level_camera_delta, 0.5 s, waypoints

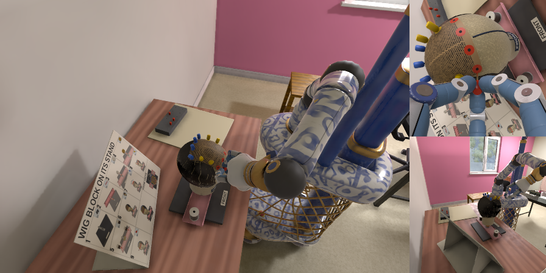R 71 527 387, -33 72 61, -1 64 -77, 5, tips 0 -11 145, 9 5 146, -10 5 145. Base. Camera 823, 2 71 70, 100 -2 0

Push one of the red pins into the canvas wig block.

R496508508500499501507t500519489i476487482m523487483 B500499500
